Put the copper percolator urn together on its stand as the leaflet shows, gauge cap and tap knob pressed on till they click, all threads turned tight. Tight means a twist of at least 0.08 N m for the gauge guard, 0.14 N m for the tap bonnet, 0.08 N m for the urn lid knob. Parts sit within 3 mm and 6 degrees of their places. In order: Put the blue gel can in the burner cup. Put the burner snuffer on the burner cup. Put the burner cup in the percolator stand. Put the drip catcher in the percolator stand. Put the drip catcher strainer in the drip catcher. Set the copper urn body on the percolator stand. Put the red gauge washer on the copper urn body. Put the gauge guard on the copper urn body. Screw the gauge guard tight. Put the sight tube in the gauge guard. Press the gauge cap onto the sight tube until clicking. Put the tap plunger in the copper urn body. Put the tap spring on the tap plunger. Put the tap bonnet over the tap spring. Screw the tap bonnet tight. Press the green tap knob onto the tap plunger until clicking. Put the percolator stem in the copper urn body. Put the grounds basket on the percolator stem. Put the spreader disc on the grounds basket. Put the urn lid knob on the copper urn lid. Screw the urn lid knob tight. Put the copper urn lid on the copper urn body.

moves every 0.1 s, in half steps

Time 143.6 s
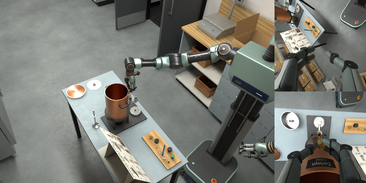C547 R493815551503600496555495417011t500485646i512513647m488514647e571754561 L652788408448582524579557478028t500523645i512478647m488478646e747783415

R504498499502570498500t500502500i500500499
R504496499500512500500t500501500i500502500m500501500
R502496500498454502500t500499500i500503500m500501500
R502498502496424503500t500498499i500504500m500503499
R504498501496418503500t500497500i500504500m500504500
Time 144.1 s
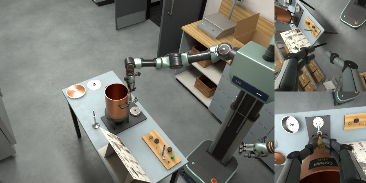C547 R494815551503600496557495418013t500484646i512514647m488515647e571754561 L652788408448582524579557478028t500523645i512478647m488478646e747783415

R504498499499418504500t500497500
R504496499499432504500t500506499i500496500m500495500
R504496499500484500500t500507499m500495500
R504498501502546498500m500494500
R504498499502576498500t500500499i500495500m500499500
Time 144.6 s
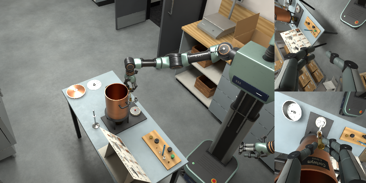C547 R493815551503600496578495437010t500486646i512512647m488514647e571754561 L652788408448582524579557478028t500523645i512478647m488478646e747783415

R504498501502582498500t500503499i500499500m500498499
R504498501502584498500t500507497i500497498m500494497
R504496499502570498500m500495498
R504496499500512500500t500502500i500499500m500498500
R502498500498454502500t500498501i500501501m500501501
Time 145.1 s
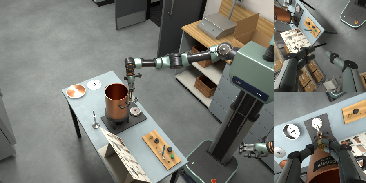C547 R494815551503600496533495406009t500486646i512512646m488513647e572755562 L652788408448582524579557478028t500523645i512478647m488478646e747783415

R504496499498424502500t500496500i500502500m500503500
R504498499498416502500t500495500i500503500m500504500
R504498499496418503500i500503500m500504500
R504496501496430503500t500506499i500495500m500494499
R504496501500488502500t500506499i500495500m500493499
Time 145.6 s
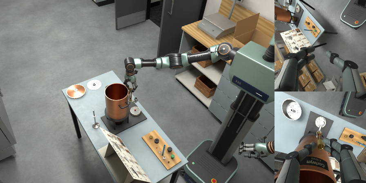C547 R494815551504600496586495450016t500482646i512514647m488516647e571754561 L652788408448582524579557478028t500523645i512478647m488478646e747783415

R502498502502548500500t500506500i500494500
R504498501502576498500t500500499i500494500m500499500
R504498499504582497500t500504498i500497498m500496498
R504498499504582497500t500508496i500495497m500493497
R502498500502570498500t500508497
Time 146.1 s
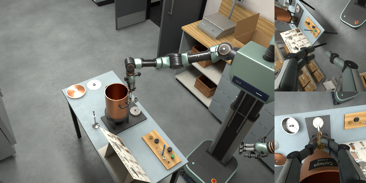C547 R494815551503600497541496409009t500485645i512509646m488513647e572755561 L652788408448582524579557478028t500523645i512478647m488478646e747783415

R502496502500512500500t500502500i500499501m500499500
R502496502498454502500t500498501i500501502m500502501
R502496502496424503500t500497501i500502501m500503501
R502498500496418503500t500495500i500503500m500504500
R502498500498418502500t500495500i500503499m500505500
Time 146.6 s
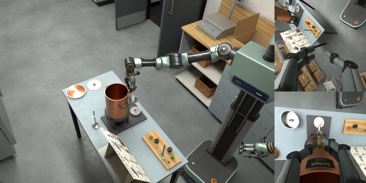C547 R494815551503600496563495423013t500483646i512512648m488515647e571754561 L652788408448582524579557478028t500523645i512478647m488478646e747783415

R504498499499430504500t500506499i500497498m500493499
R504498501500488502500t500506499i500497499m500493499
R504496501502546498500i500498499
R504496501502576498500t500501499m500498499
R504496499504584497500t500505498i500496498m500495498
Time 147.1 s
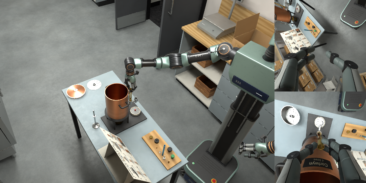C547 R494815551503600496567495426010t500485646i512511647m488513647e571755561 L652788408448582524579557478028t500523645i512478647m488478646e747783415

R504496501504582497500t500509497i500493498m500492497
R502496500502570498500t500508497i500494498m500493497
R502496502500514500500t500502499i500499499m500498499
R502496500498454502500t500498500i500502500m500501500
R502496500496424503500t500496500i500503500m500503500
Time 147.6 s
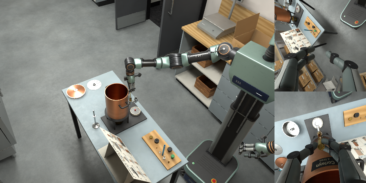C547 R494815551503600496544495410010t500485645i512512646m488513647e571754561 L652788408448582524579557478028t500523645i512478647m488478646e747783415

R504498499496416503500t500496500i500504500m500504500
R504498501497420505500t500497500
R504498501499430504500t500504500i500496500m500495500
R504496501500486500500
R504498499502544498500
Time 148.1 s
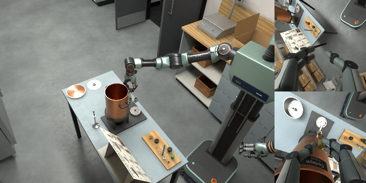C547 R494815551503600496585495447011t500484645i512512647m488514647e571754561 L652788408448582524579557478028t500523645i512478647m488478646e747783415

R504498499502576498500t500499500i500495500m500499499
R504498499504584497500t500502499i500499499m500496498
R502496502504580497500t500506498i500497499m500494498
R502496502502570498500m500494498
R502496502500514500500t500501500i500499500m500498500
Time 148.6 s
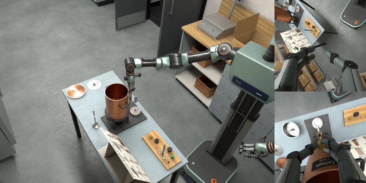C547 R494815551503600496531496405009t500485645i512510647m488513647e571755561 L652788408448582524579557478028t500523645i512478647m488478646e747783415

R502498500498454502500t500498500i500501500m500501500
R502498500496424503500t500496500i500502500m500503500
R502498502496418503500t500495500i500503500m500504500
R504498501499418504500m500504500
R504498501499432504500t500505500i500498499m500494499
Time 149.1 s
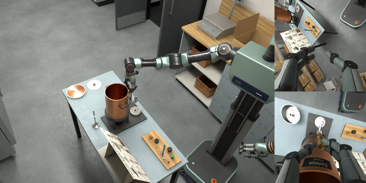C547 R494815551503600496580495440017t500480646i512513647m488516647e571754561 L652788408448582524579557478028t500523645i512478647m488478646e747783415

R504496501500488500500t500505500i500499500
R504496499502544498500t500506500
R504498499502576498500m500500499
R504498501502582498500t500505498i500497499m500496498
R504498501504584497500t500508496i500493497m500494497
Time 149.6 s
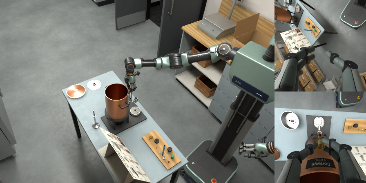C547 R494815551503600496562495421011t500485646i512513647m488513647e571755561 L652788408448582524579557478028t500523645i512478647m488478646e747783415

R504496501502572498500t500506497i500495498m500495498
R504496499500514500500t500501500i500499500m500499500
R504496499498452502500t500498501i500502501m500502501
R504496499498424502500t500497501i500503501m500503501
R504496501496418503500t500496500i500504500m500505500
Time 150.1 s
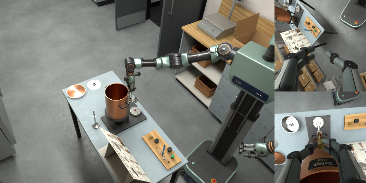C547 R494815551503600496558495419013t500484646i512514647m488514647e571754561 L652788408448582524579557478028t500523645i512478647m488478646e747783415

R504498501496420503500t500496500i500504500
R502498502499426504500
R502498500498454502500t500499500
R504496499t500501499i500500499
R504496499500496500500
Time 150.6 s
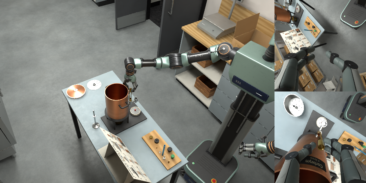C547 R494815551503600496590495457020t500480646i512517647m488517647e571754561 L652788408448582524579557478028t500523645i512478647m488478646e747783415

hold
hold
R504498501502534500500t500504500i500496500m500496500
R504498501502568498500i500495500m500495500
R502496502502580498500t500504500m500495500
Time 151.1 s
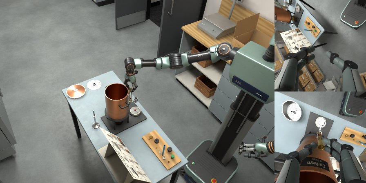C547 R494815551503600496582495443015t500483645i512515647m488516647e571754561 L652788408448582524579557478028t500523645i512478647m488478646e747783415

R502496500504582497500t500499500i500495500m500495500
R504496499504582497500t500499500i500495500m500499500
R504496499502570498500t500501500i500500499m500498499
R502498502500514500500t500501500i500502500m500500499
R500498502498454502500t500499500i500505500m500502499
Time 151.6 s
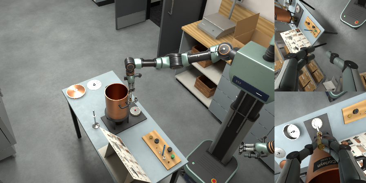C547 R494815551503600496532495405011t500484646i512511646m488514647e571754561 L652788408448582524579557478028t500523645i512478647m488478646e747783415

R502498500496422503500t500498500i500505500m500503499
R504496499496416503500i500505500m500503500
R504498501499418504500
R504498501499432504500t500505500i500496500m500496500
R504496501500486500500i500495500
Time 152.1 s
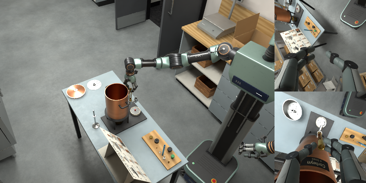C547 R493815551503600497583496445017t500482646i512517647m488517647e571754561 L652788408448582524579557478028t500523645i512478647m488478646e747783415

R504496501502546498500t500505500m500495500
R504498499502576498500t500500499i500495500m500500499
R504498499502582498500t500502499i500499500m500499500
R504498499502582498500t500506498i500497499m500496499
R504498499502572498500m500496499
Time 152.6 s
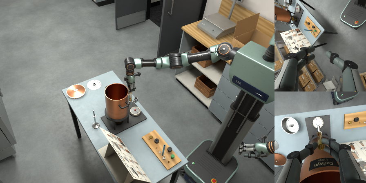C547 R494815551503600496541495409010t500486646i512512647m488514647e571754561 L652788408448582524579557478028t500523645i512478647m488478646e747783415

R502496500500512500500t500502500i500499500m500499500
R502496500498454502500t500498500i500501500m500502500
R502498500498426502500t500496500i500502500m500503500
R504498499498418502500t500496500i500503500m500504500
R504498499497418505500t500497500
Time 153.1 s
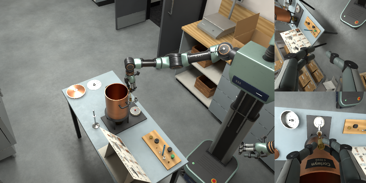C547 R493815551503600496563495423014t500484646i512514647m488516647e571754561 L652788408448582524579557478028t500523645i512478647m488478646e747783415

R504498501499430504500t500506500i500495500m500495500
R505496503500486500500t500506500
R504496501502546498500t500506500i500494500
R504498499502576498500t500501499m500499499
R504498499504582497500t500506497i500496498m500495498
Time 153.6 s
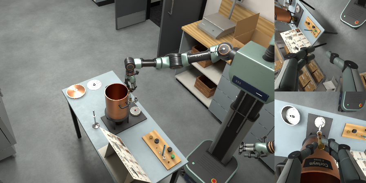C547 R494815551503600496573495432010t500486647i512511648m488514648e571754561 L652788408448582524579557478028t500523645i512478647m488478646e747783415

R504496499504584497500t500510496i500494497m500493497
R502496500502568498500t500508497i500496498m500494498
R502496502500512500500t500502500i500499500m500499500
R502496500498454502500t500498501i500501501m500502501
R502496500496424503500t500496500i500502500m500503500
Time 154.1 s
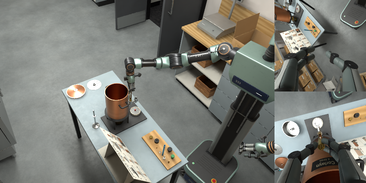C547 R494815551503600497538496408009t500486646i512511647m488514647e571754561 L652788408448582524579557478028t500523645i512478647m488478646e747783415

R502498500496418503500t500496500i500503500m500504500
R504498501497418505500t500495500i500504500m500505500
R504498501499432504500t500507499i500497498m500494499
R504498501500484500500t500507499i500497499m500493499
R504498499502544498500i500497499
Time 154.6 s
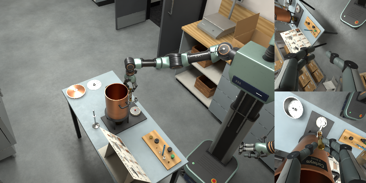C547 R493815551503600496585495448011t500486646i512512647m488514647e571754561 L652788408448582524579557478028t500523645i512478647m488478646e747783415

R504496499502576498500t500502499m500499500
R504498501504584497500t500506497i500496498m500496498
R504498501504582497500t500510495i500493497m500493497
R504496499502570498500t500509496m500493497
R504496499500514500500t500502500i500499500m500498500
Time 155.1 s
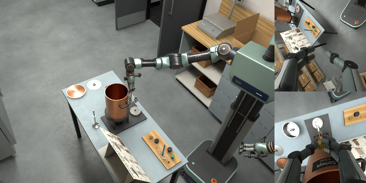C547 R494815551503600496531496405008t500487645i512511646m488513647e571754561 L652788408448582524579557478028t500523645i512478647m488478646e747783415

R502496500498454502500t500498501i500502501m500501501
R502496500496424503500t500496501i500503501m500503501
R504496499496416503500t500496500i500504500m500504500
R504498499499418504500t500496500i500504500m500505500
R504498501499430504500t500507499i500494499m500493499
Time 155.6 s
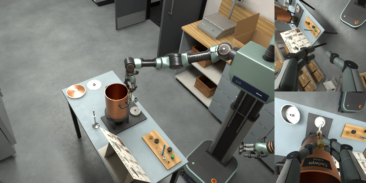C547 R494815551503600496580495440017t500482646i512515647m488517647e571754561 L652788408448582524579557478028t500523645i512478647m488478646e747783415

R504498501500486500500t500507499i500494499m500493499
R504496501502544498500
R504498499502576498500t500502499i500499500m500498499
R504498501502584498500t500506497i500498499m500495498
R504496499502584498500t500510496i500494498m500492497
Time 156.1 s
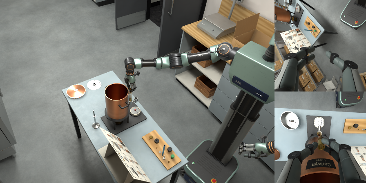C547 R494815551503600496562495421010t500486646i512511647m488514647e571754561 L652788408448582524579557478028t500523645i512478647m488478646e747783415

R504496499502570498500t500508497i500495498m500493498
R502496500500514500500t500502499i500498499m500498499
R502496500498454502500t500498500i500501500m500501500
R502496500498424502500t500497500i500503500m500503500
R504498499498418502500t500496500i500504500m500504500
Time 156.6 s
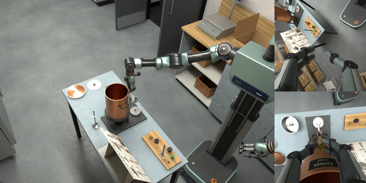C547 R494815551503600496558495418012t500484646i512513647m488514647e571754561 L652788408448582524579557478028t500523645i512478647m488478646e747783415

R504498499497418505500t500496500i500504500m500505500
R504498501498430502500t500505500i500495500m500494500
R505496503500488500500i500495500m500494500
R504496499502546500500i500494500
R504498501502576498500t500501499i500494499m500498499
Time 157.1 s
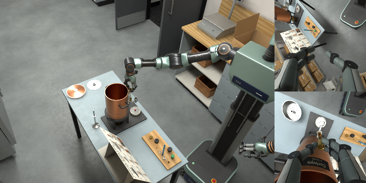C547 R494815551503600496578495437010t500485647i512512647m488513648e571754561 L652788408448582524579557478028t500523645i512478647m488478646e747783415

R504498501502584498500t500505498i500497499m500495498
R504498499504584497500t500509497i500495498m500492497
R502498500504570497500t500508497i500497498m500493497
R502498500500514498500t500502499i500499499m500498499
R502496500498454502500t500498500i500501500m500502500
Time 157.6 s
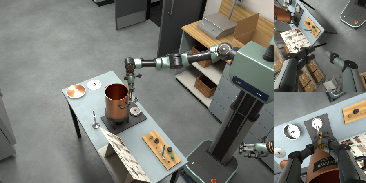C547 R494815551504600496532495405009t500486646i512511647m488513647e571754561 L652788408448582524579557478028t500523645i512478647m488478646e747783415

R502496500497424505500t500496500i500502500m500503500
R502498502496416503500t500496500i500503500m500505500
R504498501496416503500t500495500i500504500m500505500
R504498499499424504500t500497500
R504498501498452502500t500499500i500504500
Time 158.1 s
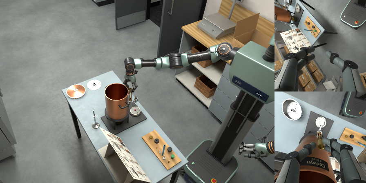C547 R494815551503600496587495451020t500480646i512515647m488518647e571754561 L652788408448582524579557478028t500523645i512478647m488478646e747783415

Rt500501500i500502500m500499500
hold
hold
R504496501502534500500t500507499i500494499m500494499
R504496501504566497500m500494499
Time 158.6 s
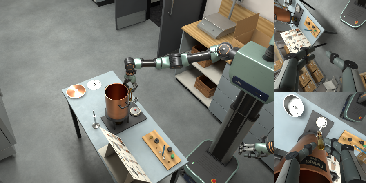C547 R494815551503600496586495449018t500482646i512517647m488517647e571754561 L652788408448582524579557478028t500523645i512478647m488478646e747783415

R504496501504580497500t500506500i500494500m500494500
R504498499502584498500t500501500i500495500m500499500
R504498501502584498500t500503499i500499500m500498499
R504498501502568498500t500504498i500499499m500498499
R502498500500512500500t500501500m500499500
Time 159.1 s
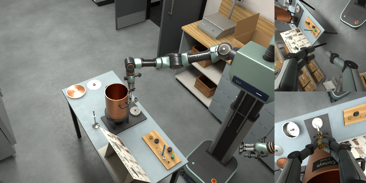C547 R494815551503600496530495405010t500486646i512512647m488514647e571755561 L652788408448582524579557478028t500523645i512478647m488478646e747783415

R502498500498454502500t500499500i500501500m500501500
R502498500498424502500t500497500i500503500m500502500
R502498500498416502500t500496500i500504500m500504500
R504496499496420503500t500496500i500504500m500504500
R504496501496430503500t500506500i500495500m500494500
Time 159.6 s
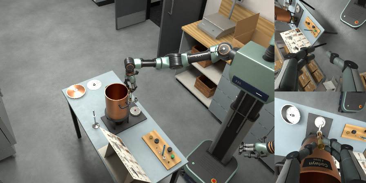C547 R493815551504600496580495440017t500482646i512515647m488517647e571754561 L652788408448582524579557478028t500523645i512478647m488478646e747783415

R505498503500486502500t500506499i500495500m500494499
R504498501502546500500t500507499m500493499
R504498499504576497500t500501499i500497500m500498499
R504498499504582497500t500506498i500497499m500495498
R504496499502582498500t500509496i500494497m500492497
